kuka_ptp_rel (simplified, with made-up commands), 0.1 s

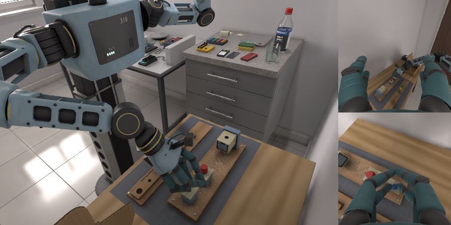R joints 100 60 -116 107 -113 37 -55, 576 -217 94, 57 25 -78, 42 -91 1, 0, tips 18 -5 131, 19 9 131, -19 12 131, -19 -13 131. L joints 52 65 7 143 -81 59 -61, 342 116 515, 60 -79 -9, -80 -61 4, 112, tips 19 66 131, 19 -66 131, -19 -66 131, -19 66 131. Torso joints 710. Base. Camera 748 -482 534, -53 61 -59, 79 61 -7

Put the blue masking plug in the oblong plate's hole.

R: PTP_REL {A1 -0.43, A2 0.00, A3 0.03, A4 0.31, A5 -1.97, A6 -0.13, A7 1.29}
